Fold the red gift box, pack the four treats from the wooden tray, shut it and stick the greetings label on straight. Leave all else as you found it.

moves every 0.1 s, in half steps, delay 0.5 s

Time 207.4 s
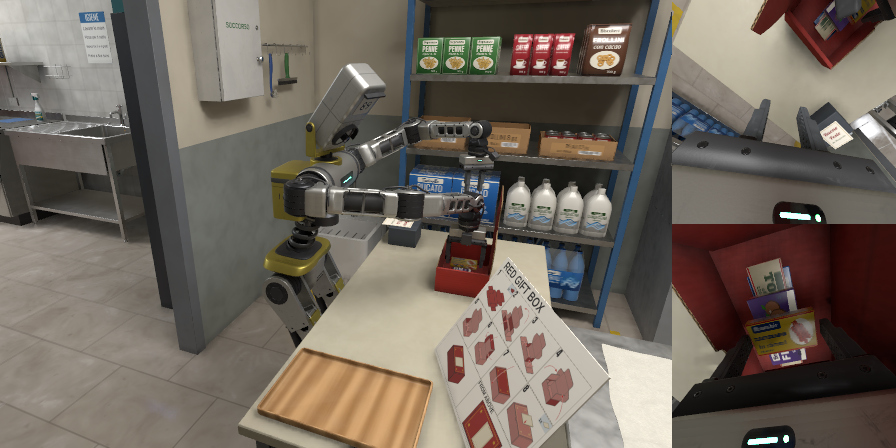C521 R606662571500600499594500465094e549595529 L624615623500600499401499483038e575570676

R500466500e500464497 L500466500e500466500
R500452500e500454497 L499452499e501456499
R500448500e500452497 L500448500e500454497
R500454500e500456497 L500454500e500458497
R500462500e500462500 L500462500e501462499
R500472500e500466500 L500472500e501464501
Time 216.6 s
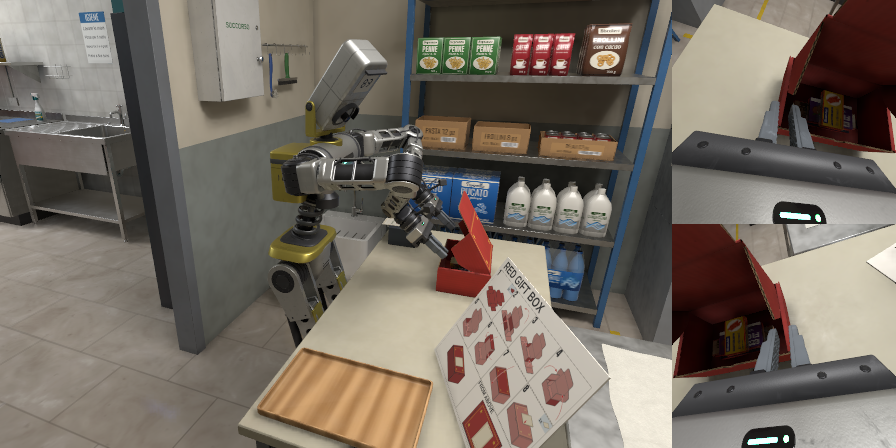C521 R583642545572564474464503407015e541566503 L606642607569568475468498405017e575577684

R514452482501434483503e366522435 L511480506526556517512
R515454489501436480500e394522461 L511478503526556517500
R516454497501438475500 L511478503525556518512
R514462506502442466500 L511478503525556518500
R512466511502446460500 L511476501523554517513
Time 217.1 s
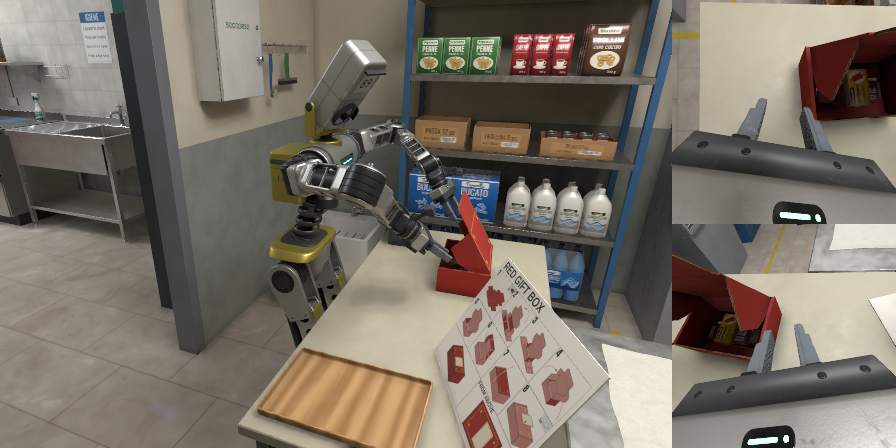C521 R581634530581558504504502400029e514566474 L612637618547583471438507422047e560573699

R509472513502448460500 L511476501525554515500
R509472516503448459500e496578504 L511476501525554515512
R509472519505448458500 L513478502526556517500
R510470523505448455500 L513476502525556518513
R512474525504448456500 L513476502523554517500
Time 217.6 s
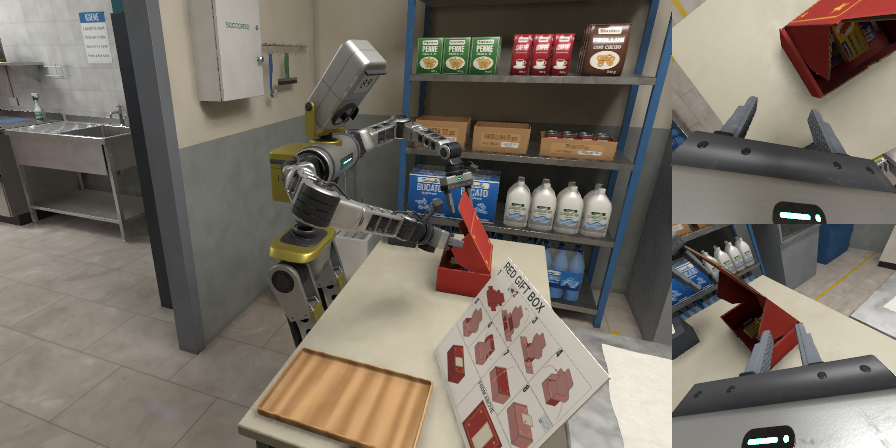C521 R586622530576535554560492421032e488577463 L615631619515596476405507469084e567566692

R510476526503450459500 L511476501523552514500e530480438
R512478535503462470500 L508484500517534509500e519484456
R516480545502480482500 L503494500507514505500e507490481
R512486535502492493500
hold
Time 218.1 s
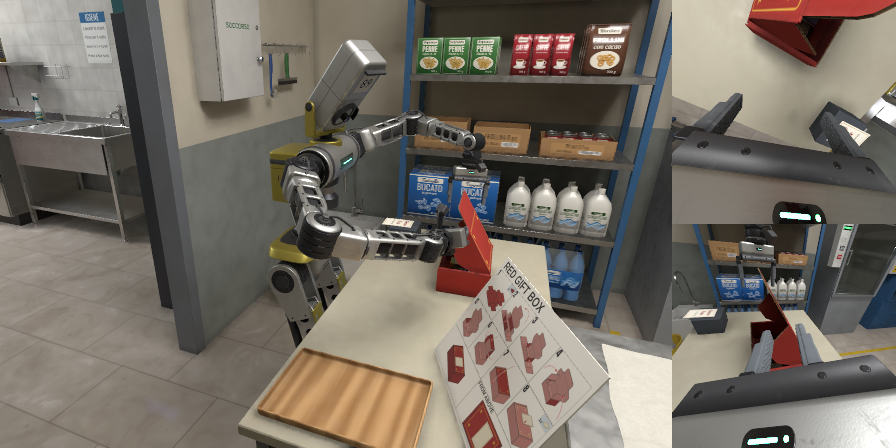C521 R588615534554510584581468451032e491591465 L618624620493600493401494515109e575562680

R500500500
hold
hold
hold
R506500519499500499500
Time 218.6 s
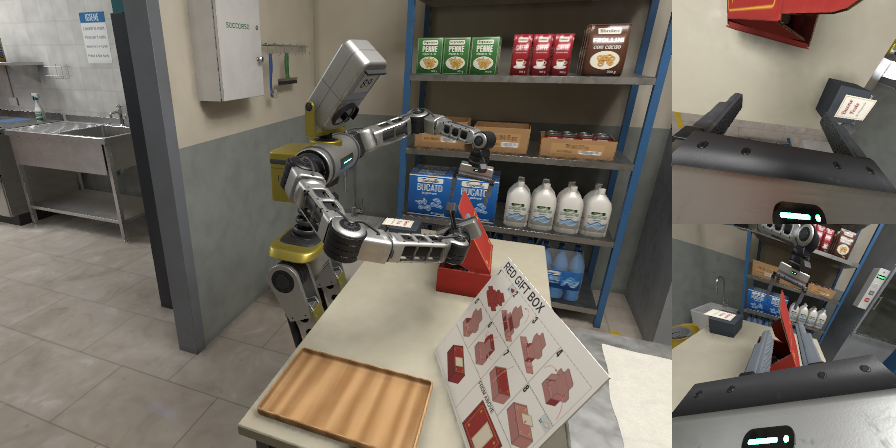C521 R591611542534499594583452470032e505596471 L620622620487599505407486534109e579559671

R512500537497500497500
R516500548
R518500543
R511500530
R505500514
hold
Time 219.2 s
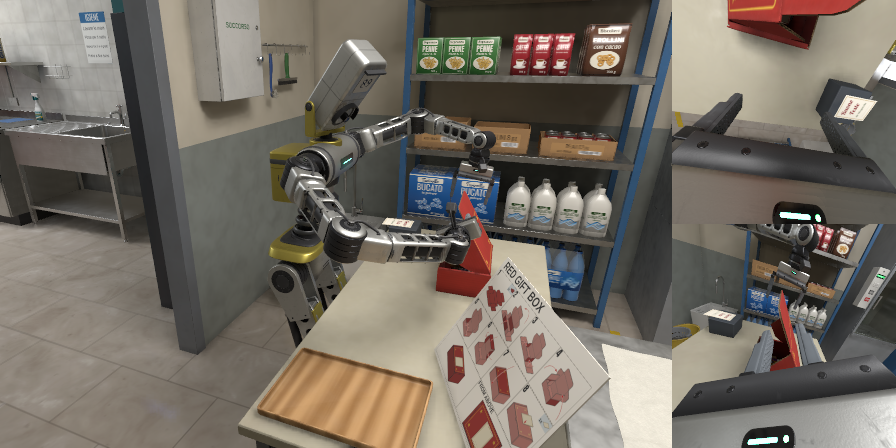C521 R592611545534500594582452470032e507597472 L620622620487599505407486534109e579559671

hold
R500500500500500500467
hold
hold
hold
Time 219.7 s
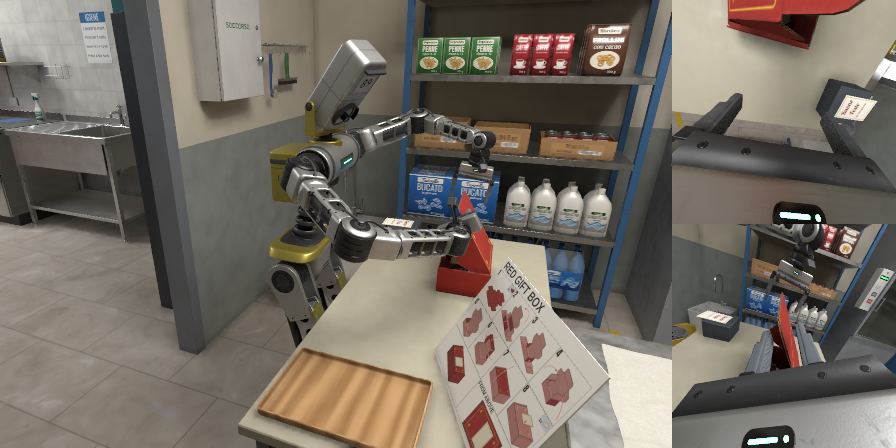C521 R595611553534500594582451470032e511598474 L620622620487599505407486534109e579559671

hold
hold
hold
hold
R499502501
hold
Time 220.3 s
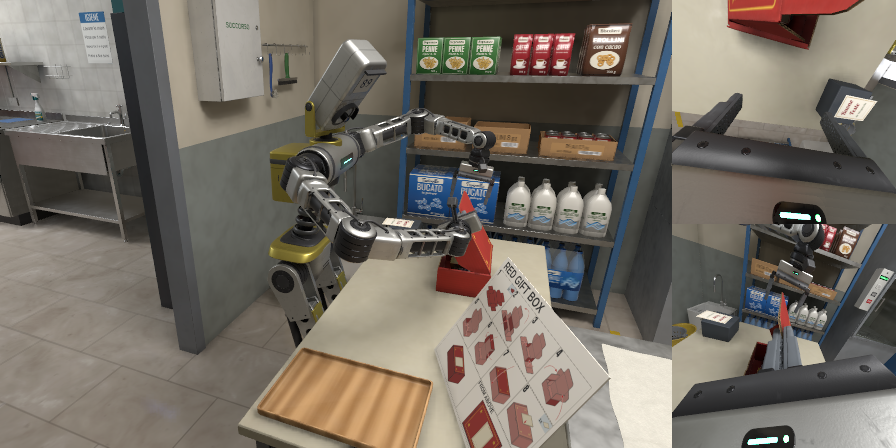C521 R595611553534500594582451470002e511598474 L620622620487599505407486534109e579559671

hold
R487508504494498481500
R477518507486498461500
R470528511480498442500
R467534511475498431500
R468540513471500424500
R470544511471500421500
R475548509470500419500
R483550508472502418500 L499500493
R488550505472502418500 L489500456
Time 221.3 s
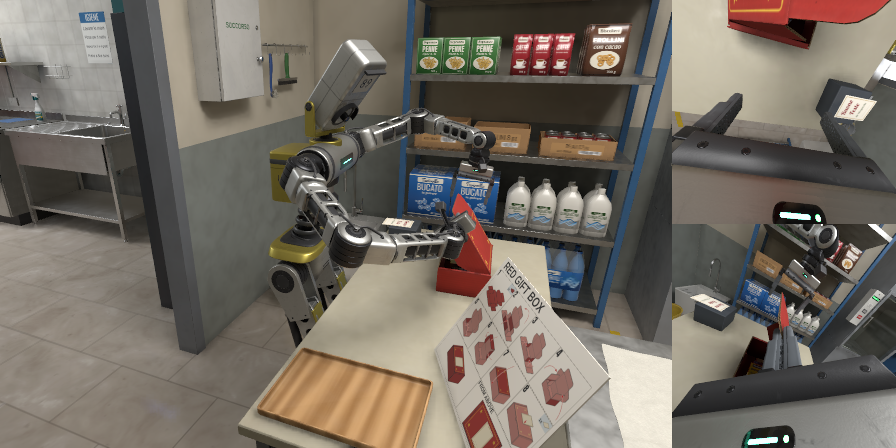C521 R591614554534500594567430476002e507602474 L619622620487599505407486534109e579559671

R493550504470502419500e486538521 L479502414
R500546500470500422500 L474502394
R506540497471500424500 L473502392
R512532495474500429500 L473502392e515496421
R516524494478502437500 L473504392e511494414
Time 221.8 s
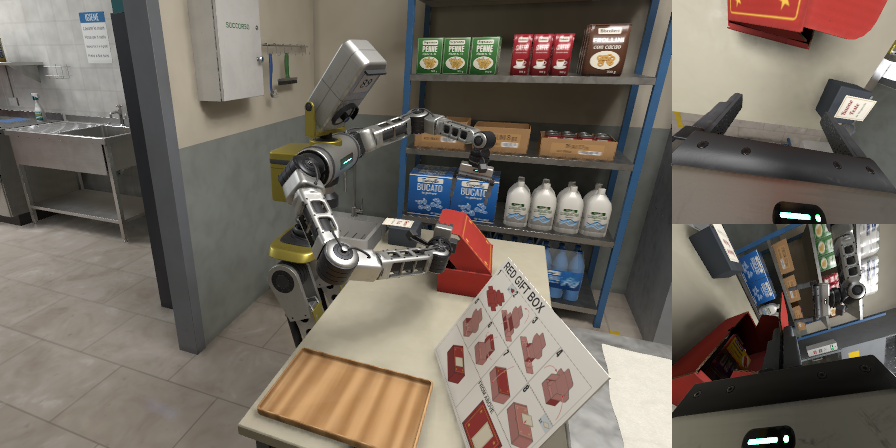C521 R583626557533499594503400498002e500614476 L619622619487599505407486534109e579559671

R519518494480502445500 L471512397e509502414
R517514495482502454500 L471528405e505512420
R511508498490502471500 L475556431
L479582459
L487582485
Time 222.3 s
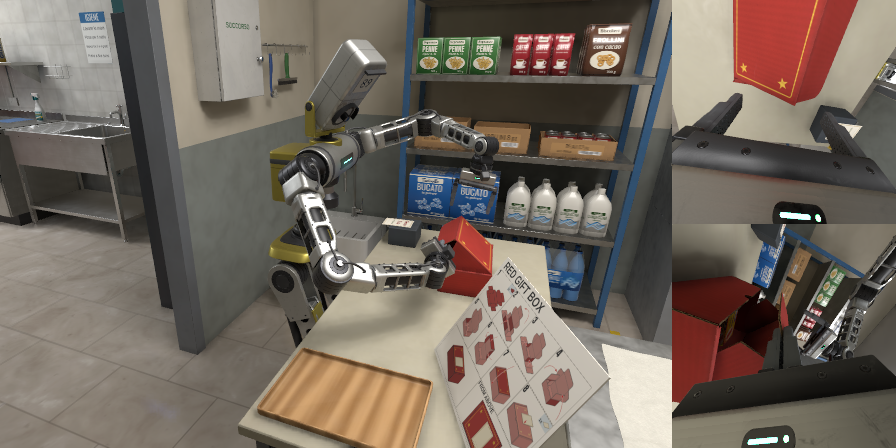C521 R584637557533500594438424521002e498623483 L613622593487599505407486534109e585558653

L492566500499498499490
L496536504
hold
hold
R500498500 L500500500
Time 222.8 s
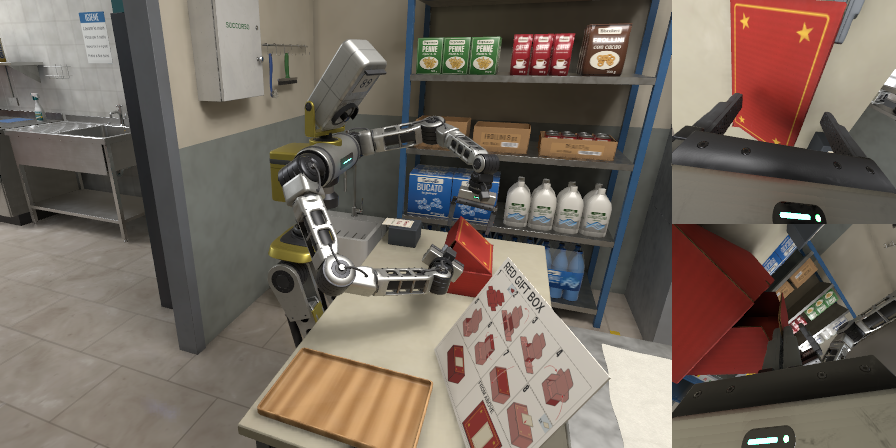C521 R587640556534500594418451529002e500627486 L606634572487599505407486534109e587563634

hold
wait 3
R501496499
hold
hold
hold
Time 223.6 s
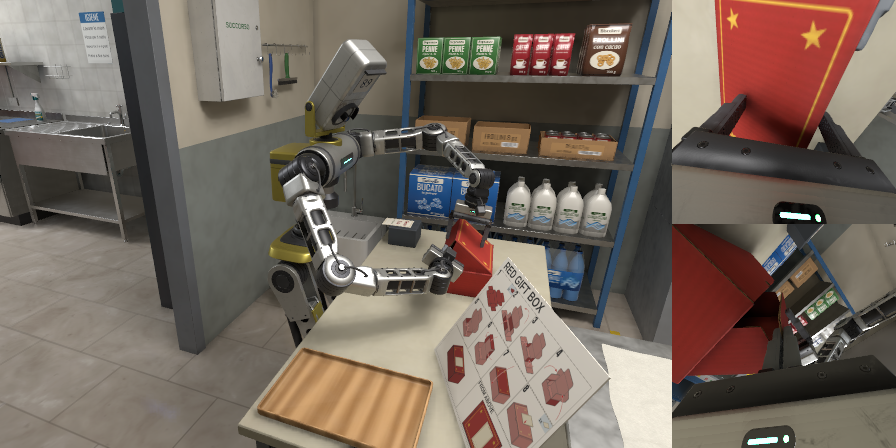C521 R587640556534500594418451529002e499627486 L605642572487599505407487533099e588568634

R500500500500500497516
hold
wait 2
R495502486
R486502458
R479502438
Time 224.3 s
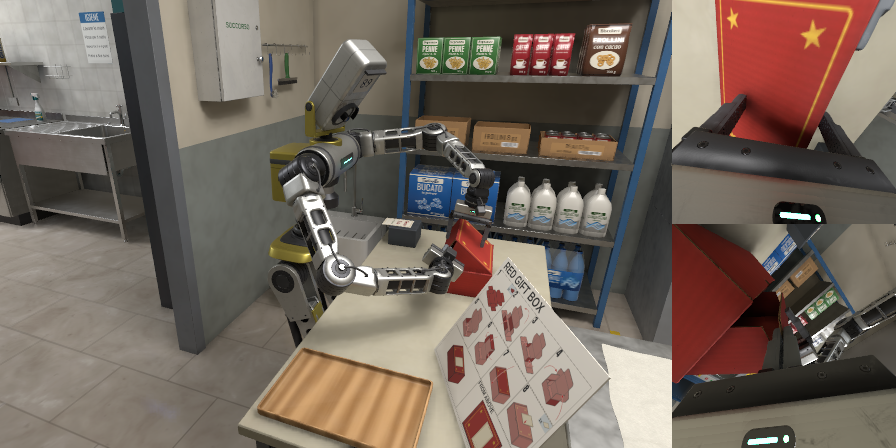C521 R587640556534500594418451529002e500626486 L605642572488599505407487533099e588568634

R476502432
R481500447 L503508500499502496492
R491498475 L506514500495500486500e499490511
L503524503493500477495e499486520
L503528503489500470500e499486523
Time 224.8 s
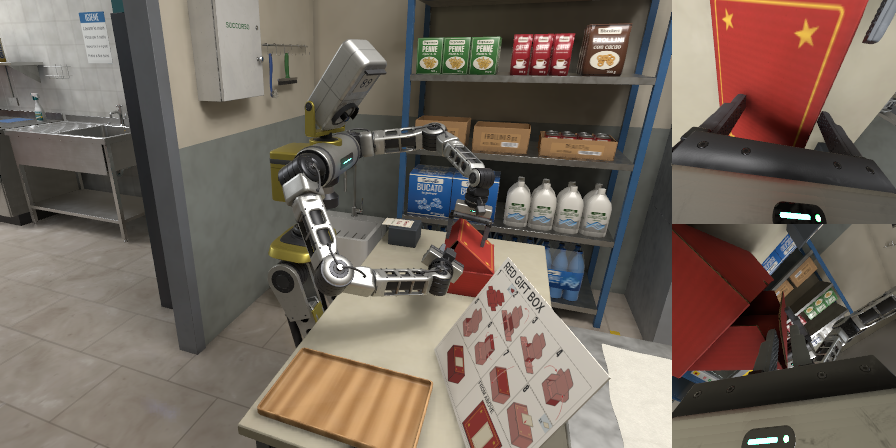C521 R585640552534499594417452529017e498626485 L605642572488599504406487533100e588567634

L500530503489500470497e499488520
L500528503489500470500
L499522501493500477500
R500502500
L496502501501500504511
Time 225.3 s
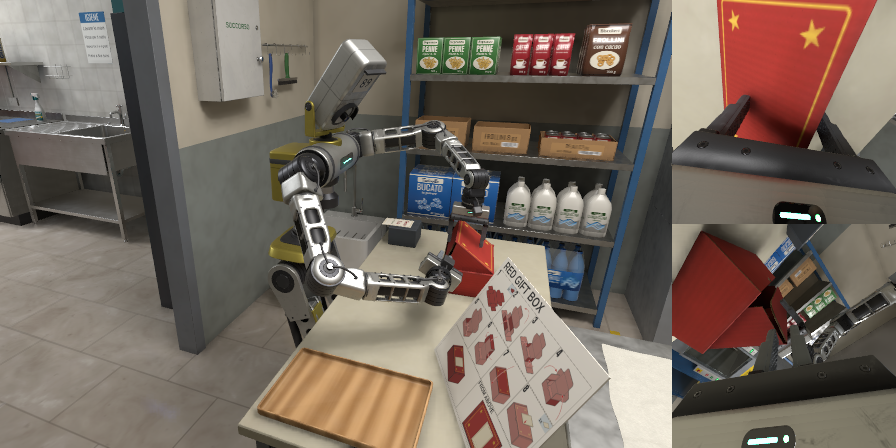C521 R582640542534499594417452529018e493624481 L605644572497600501406497533090e587566636

L486494505506500516500
L478490509509502525514
L475488509509502527500
L478496506507500520500
L481514506
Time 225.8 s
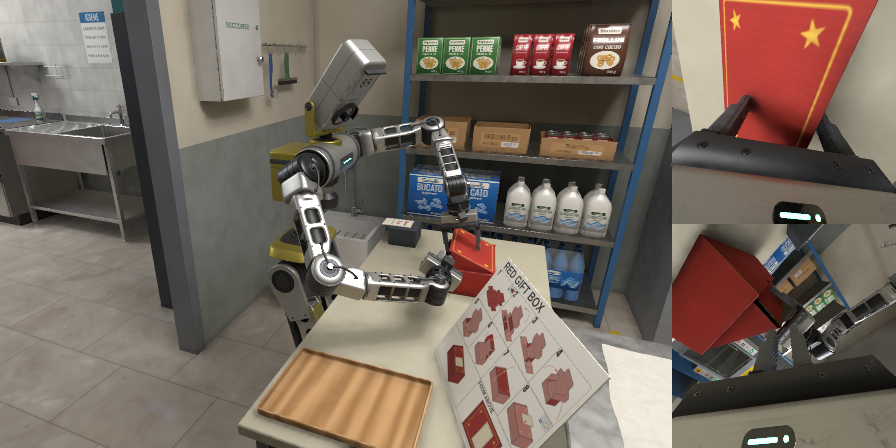C521 R582640542534499594417452529018e493624482 L605650572520598494408521532088e587563640

L486526505501500504500
L490530504
L493526504
L494520503
L497516503
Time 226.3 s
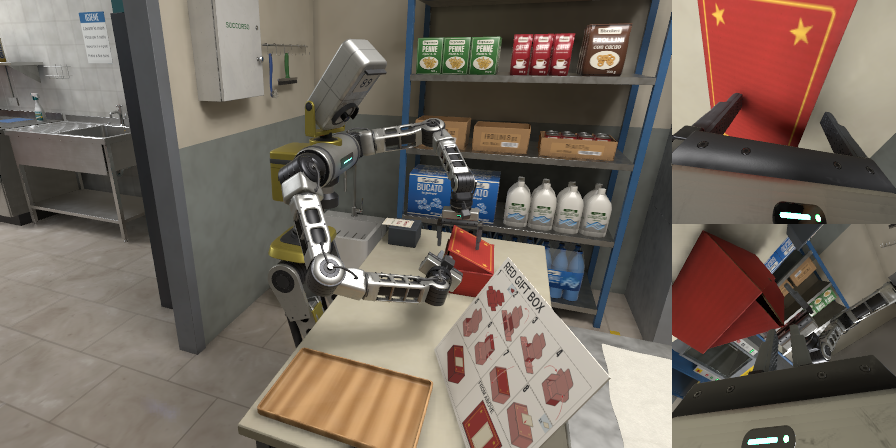C521 R582640542534499594417452529018e493624482 L600648574501600500406501533110e588565640

L497516503e500504492
L499514501
L499512501
L499512501501500501500
hold
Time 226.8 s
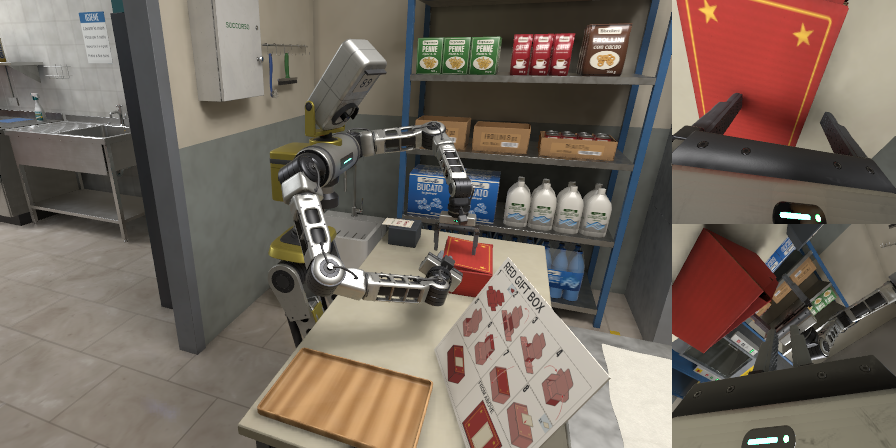C521 R582640542534499594417452529018e493624482 L599652574501600499406501533110e588567640

hold
hold
hold
R501502499
R501504499
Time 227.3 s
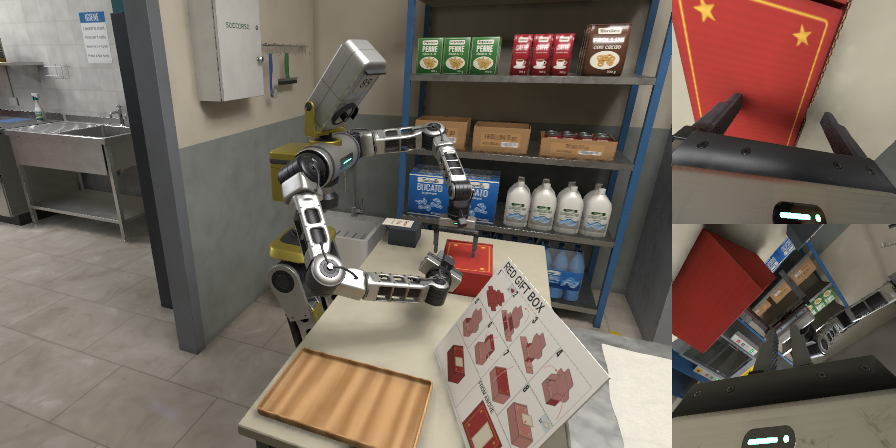C521 R582640542534499594417452529018e493624482 L599654574501600499406501533110e588568639

hold
hold
hold
R496484498500500500494 L497474503
R487468495500500500490 L497444506503500503474
R485460492 L497438508
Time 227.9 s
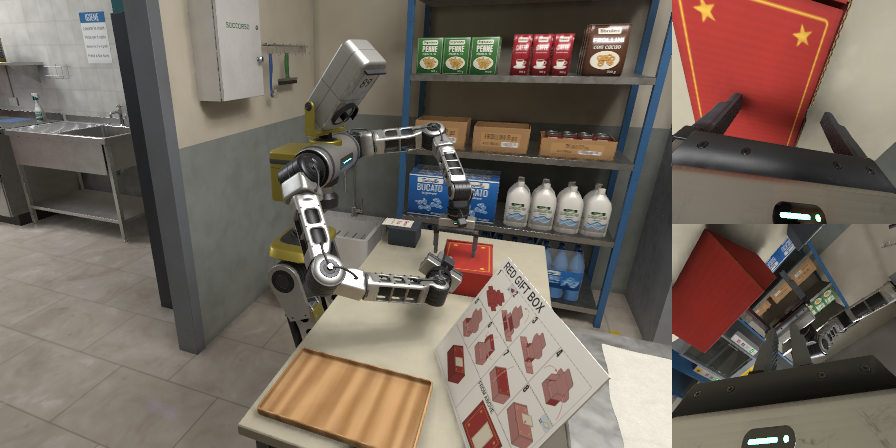C521 R582640542534499594417452529018e493624482 L599655574501600499406502533110e588568639

R483460494500500500494 L492454512500500500460
R486460494 L494466517499500501470e495476521
R486464494 L492470521500500500465
R490478495 L490472522
R496492498 L491472519
L494484511
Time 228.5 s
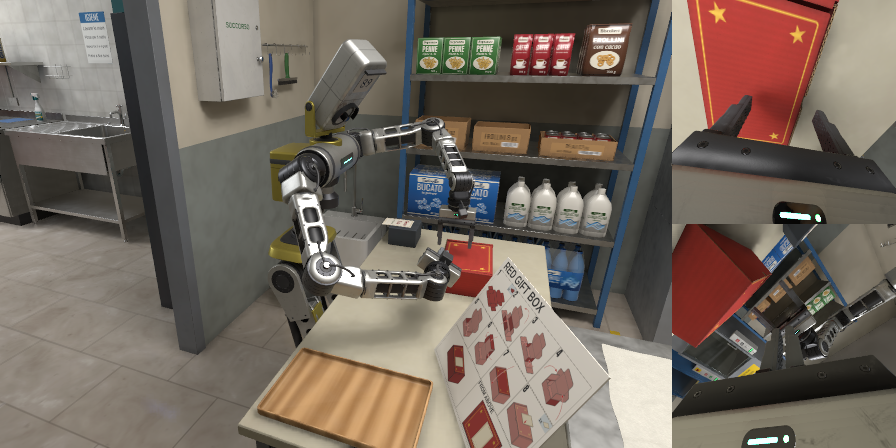C521 R580635541534499594417452530006e491622479 L598646575500600500406500533084e587564641

L498494504
hold
hold
hold
B498500507
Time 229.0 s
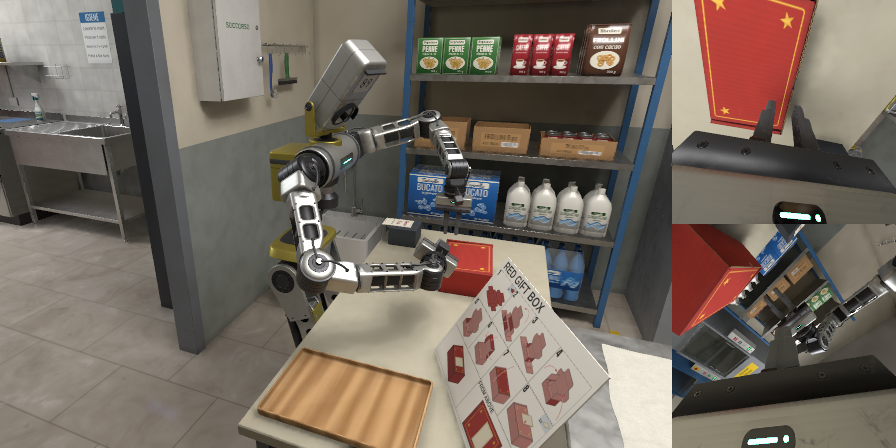C521 R577628539534500594417452530000e488619476 L596637581501600500406501533024e586558648

B494500519
B489500534
R500498503 B486499546
L500500503 B483499557
R501500501 B480499566
B478499572
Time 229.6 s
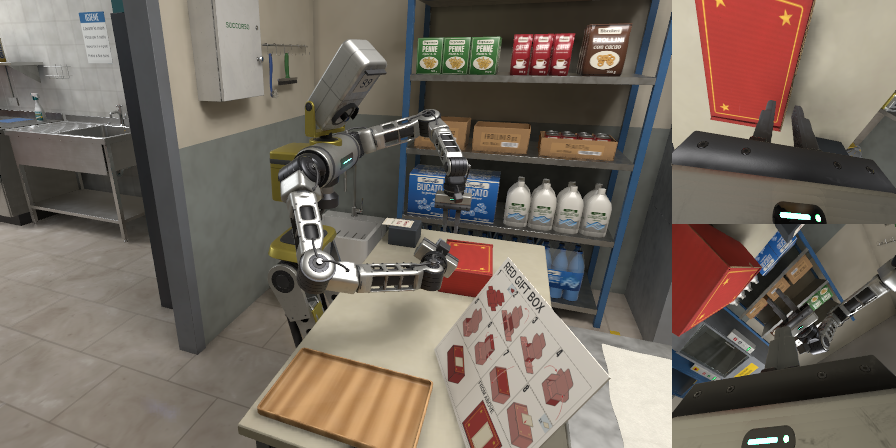C521 R577628540533499594417452529000e488619476 L595637582501600500405500533024e585558649

R500500503499498501500 B477498574
R500500500 B477498575
R500500500500500500500 L500500500 B478498573
R500500500 B479499568
L500500500 B481499559
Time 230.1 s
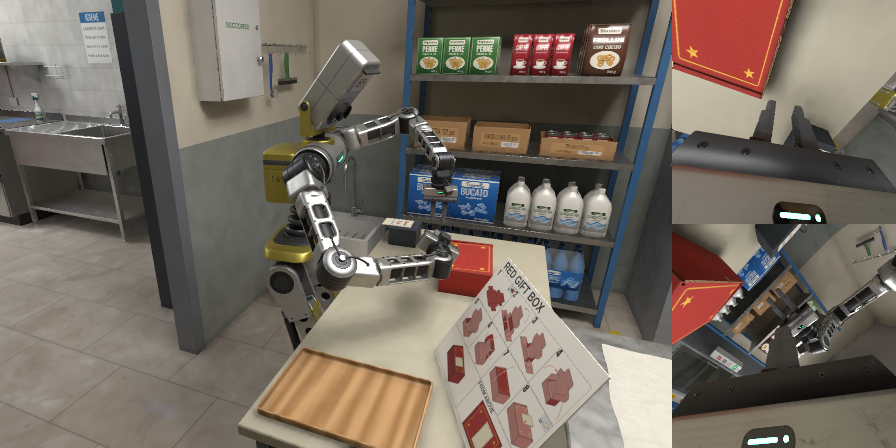C521 R578628560516499599413452514000e502619481 L588637604500600500401500515024e565558669

R500500497 B485499549
B489500538
B493500525
R501500499 L501500499 B497500511
L502500496
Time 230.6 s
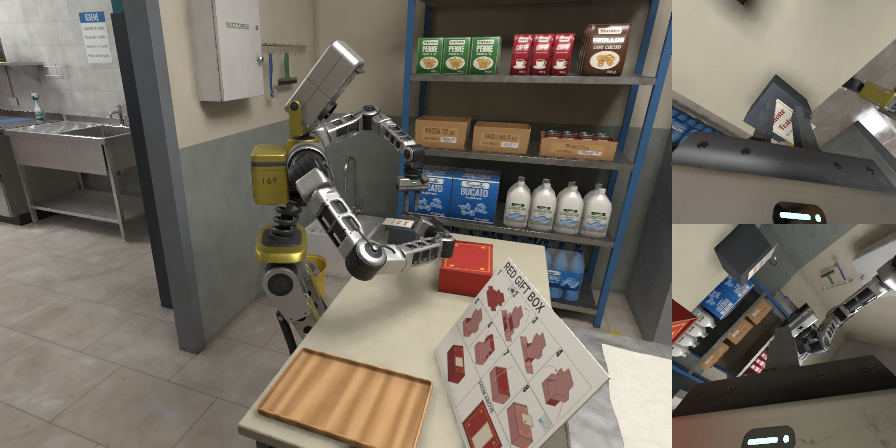C521 R570628592486500599413452487000e522619496 L567637638500600500401501486024e524558694

hold
hold
hold
hold
hold
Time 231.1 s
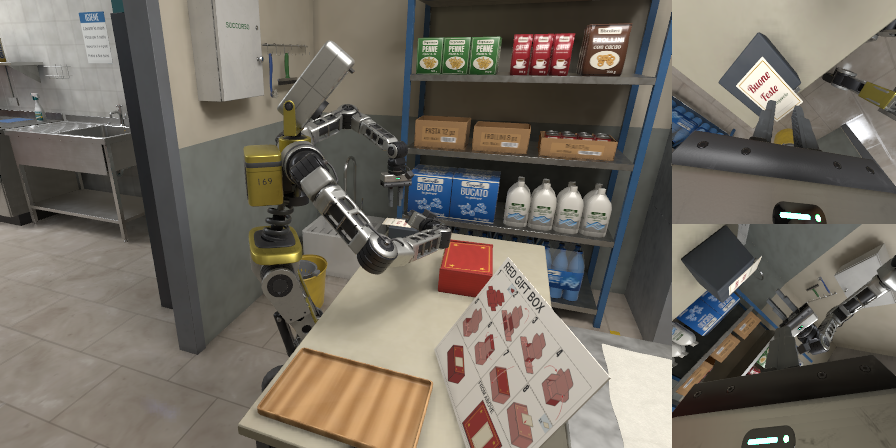C521 R565628602476500597415452479000e526619500 L558637647501600500403501476024e513558697

R523500466476500495500 L508496509497504476500
R544500433451502490500 L518492516494510452500
R555496415440502487500 L517490519493512442500
R554500416440502487500 L516490515493512442500
R557500416440502487500 L515492513493512442500
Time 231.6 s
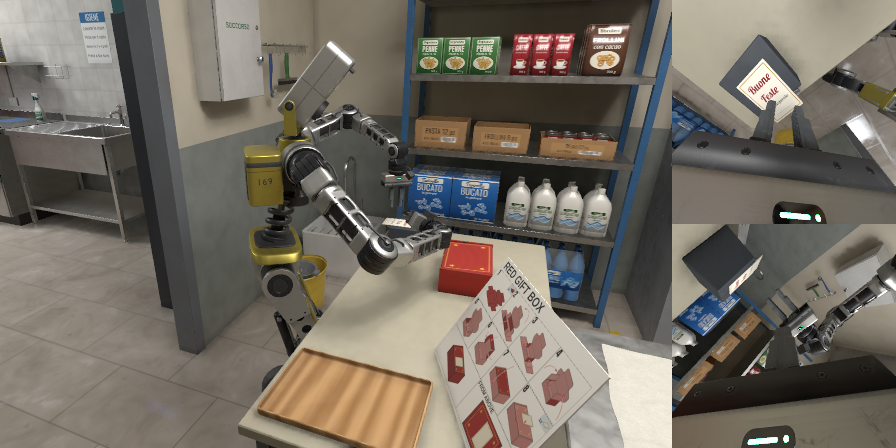C521 R566628602476500597415452479000e526619500 L558637646500600500403500476024e513558697

R555500418441502489500 L512492513493512442500
R554504419441502489500 L508494512494512440500
R554512419440502487500 L507494510493514439500
R552518420440500487500 L505494509492514440500
R552522423443500487500 L499494511494512443500
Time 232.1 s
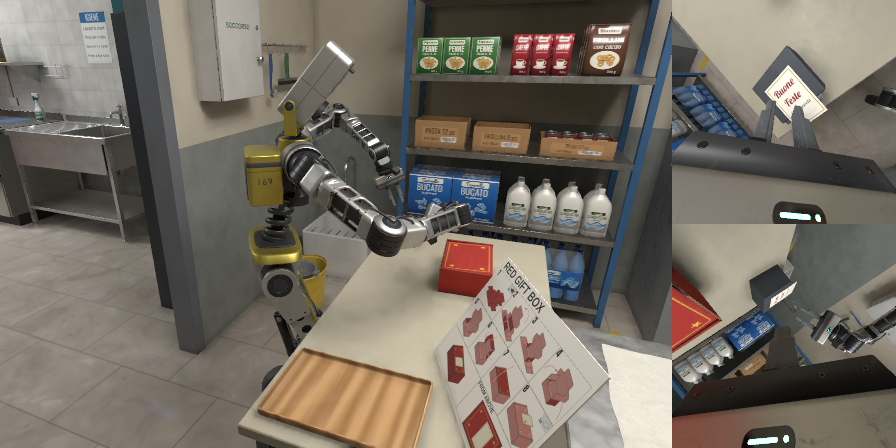C521 R579628582480549585410457504000e532599492 L562635651548588493413546484024e499559710

R549524429447502489500 L480500513500514449500e407602525
R544524433451502490500 L457506515505516455500e393586522
R541522436451500490500 L434514519511518458500e393554513
R543522437451500490500 L420522510510518464500
R541522438454500491500 L415532501510516469500
